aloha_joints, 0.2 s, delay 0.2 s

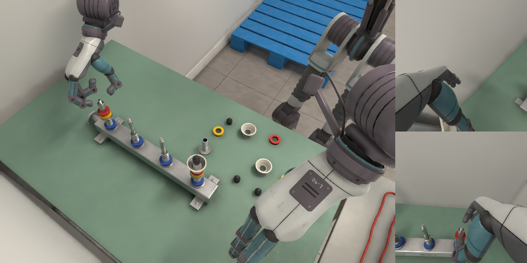R joints 102 62 -104 95 79 -28 47, 778 -309 172, 1 42 -91, 100 -1 1, 28, tips 24 25 134, 25 92 135, 9 54 92. L joints 66 43 -34 112 43 -95 39, 729 242 323, 0 0 -100, -100 0 0, 119, tips 21 13 152, 30 -130 154, 6 -130 154. Torso joints 524. Base. Camera 900 271 794, -35 -43 -83, -77 64 -2
[1.150, 0.753, -0.591, 1.948, 0.743, -1.653, 0.684, 1.00, 0.021, 0.013, 0.152, 0.030, -0.130, 0.154, 0.006, -0.130, 0.154, 1.775, 1.088, -1.820, 1.654, 1.374, -0.493, 0.821, 0.24, 0.024, 0.025, 0.134, 0.025, 0.092, 0.135, 0.009, 0.054, 0.092, 0.524, 0.000, 0.000, 0.000]

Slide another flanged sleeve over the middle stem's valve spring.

[1.152, 0.753, -0.590, 1.950, 0.744, -1.655, 0.685, 1.00, 0.021, 0.013, 0.152, 0.030, -0.130, 0.154, 0.006, -0.130, 0.154, 1.795, 1.138, -1.802, 1.829, 1.175, -0.560, 1.075, 0.19, 0.024, 0.028, 0.133, 0.025, 0.087, 0.134, 0.009, 0.054, 0.093, 0.523, 0.000, 0.000, 0.000]
